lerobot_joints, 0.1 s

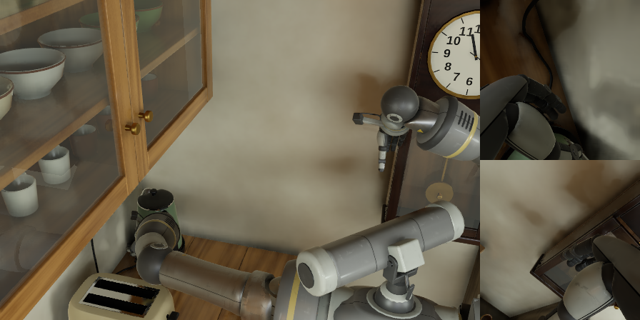R joints 140 11 -67 89 -86 113 -100, 428 53 588, 0 0 -100, 100 0 0, 81, tips 13 -10 103, 18 89 104, 3 90 105, -11 90 102, -24 88 86. L joints 84 82 -96 67 53 -50 -153, 506 769 135, 72 61 -33, 56 -22 80, 40, tips 12 -13 104, 18 -65 105, 3 -66 105, -11 -66 102, -23 -68 92. Torso joints 255. Camera -676 90 1177, 84 23 -49, 27 -96 1
{"right_j1.pos": 140.5, "right_j2.pos": 10.9, "right_j3.pos": -67.2, "right_j4.pos": 89.1, "right_j5.pos": -86.2, "right_j6.pos": 113.4, "right_j7.pos": -100.3, "right_grip.pos": 100, "right_thumb_x.pos": 12.5, "right_thumb_y.pos": -10.4, "right_thumb_z.pos": 103.3, "right_index_x.pos": 17.8, "right_index_y.pos": 89.0, "right_index_z.pos": 104.3, "right_middle_x.pos": 3.3, "right_middle_y.pos": 89.6, "right_middle_z.pos": 105.3, "right_ring_x.pos": -10.6, "right_ring_y.pos": 89.9, "right_ring_z.pos": 102.2, "right_little_x.pos": -23.7, "right_little_y.pos": 87.8, "right_little_z.pos": 85.8, "left_j1.pos": 83.9, "left_j2.pos": 82.5, "left_j3.pos": -95.7, "left_j4.pos": 67.3, "left_j5.pos": 52.9, "left_j6.pos": -50.3, "left_j7.pos": -153.1, "left_grip.pos": 49, "left_thumb_x.pos": 12.5, "left_thumb_y.pos": -13.4, "left_thumb_z.pos": 104.5, "left_index_x.pos": 17.7, "left_index_y.pos": -65.3, "left_index_z.pos": 105.4, "left_middle_x.pos": 3.1, "left_middle_y.pos": -65.9, "left_middle_z.pos": 105.3, "left_ring_x.pos": -10.9, "left_ring_y.pos": -66.3, "left_ring_z.pos": 102.4, "left_little_x.pos": -22.9, "left_little_y.pos": -67.6, "left_little_z.pos": 91.8, "t1.pos": 254.8}

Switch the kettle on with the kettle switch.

{"right_j1.pos": 140.5, "right_j2.pos": 10.9, "right_j3.pos": -67.2, "right_j4.pos": 89.1, "right_j5.pos": -86.2, "right_j6.pos": 113.5, "right_j7.pos": -100.3, "right_grip.pos": 100, "right_thumb_x.pos": 12.5, "right_thumb_y.pos": -10.3, "right_thumb_z.pos": 103.3, "right_index_x.pos": 17.8, "right_index_y.pos": 89.0, "right_index_z.pos": 104.3, "right_middle_x.pos": 3.3, "right_middle_y.pos": 89.6, "right_middle_z.pos": 105.3, "right_ring_x.pos": -10.6, "right_ring_y.pos": 89.9, "right_ring_z.pos": 102.2, "right_little_x.pos": -23.7, "right_little_y.pos": 87.8, "right_little_z.pos": 85.8, "left_j1.pos": 86.4, "left_j2.pos": 78.3, "left_j3.pos": -102.1, "left_j4.pos": 58.0, "left_j5.pos": 60.7, "left_j6.pos": -44.5, "left_j7.pos": -157.1, "left_grip.pos": 49, "left_thumb_x.pos": 12.4, "left_thumb_y.pos": -13.5, "left_thumb_z.pos": 104.5, "left_index_x.pos": 17.6, "left_index_y.pos": -64.6, "left_index_z.pos": 105.8, "left_middle_x.pos": 3.3, "left_middle_y.pos": -65.6, "left_middle_z.pos": 105.7, "left_ring_x.pos": -10.8, "left_ring_y.pos": -66.1, "left_ring_z.pos": 102.4, "left_little_x.pos": -23.0, "left_little_y.pos": -67.4, "left_little_z.pos": 91.8, "t1.pos": 254.7}
